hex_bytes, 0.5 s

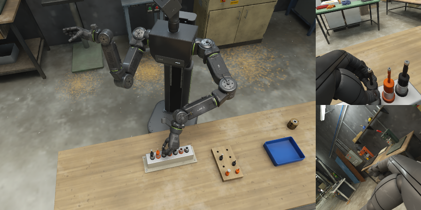R -505 691 1021, -87 -1 -49, -49 -5 87, 81, tips 13 -10 103, 18 89 104, 3 90 105, -11 90 102, -24 88 86. L -6 1071 531, -53 84 -11, -18 1 98, 12, tips 13 -25 104, 20 -50 105, 5 -51 105, -9 -35 47, -18 -35 43. Base. Camera 1209, -3 79 61, 100 4 0

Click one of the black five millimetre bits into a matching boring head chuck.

8008008008008008000008008008008008008008008008008008008008008008007ED7FB81D800800800FFF800800800800800800800800800800800800800800800800800800
